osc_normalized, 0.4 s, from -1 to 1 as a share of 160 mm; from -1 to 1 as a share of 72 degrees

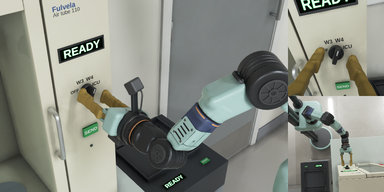R 330 -411 1230, 1 -100 0, -91 0 -42, 45. Camera 666 153 1672, -53 -64 -56, -77 64 1

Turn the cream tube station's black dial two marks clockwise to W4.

[0.001, 0.455, 0.001, 0.000, 0.000, 0.000, 0.10]
